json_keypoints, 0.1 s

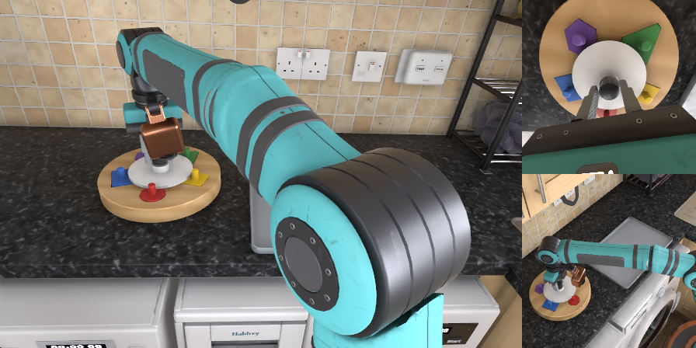R 725 365 82, 0 0 -100, 27 -96 0, 38. Camera 49 201 476, 83 -8 -55, -7 -100 5
{"arm": {"points": [724.7, 365.3, 202.0, 717.4, 392.7, 81.9, 733.0, 337.2, 82.1]}}

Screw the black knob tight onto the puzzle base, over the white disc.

{"arm": {"points": [724.9, 365.4, 202.4, 718.8, 387.9, 82.3, 731.7, 342.0, 82.5]}}
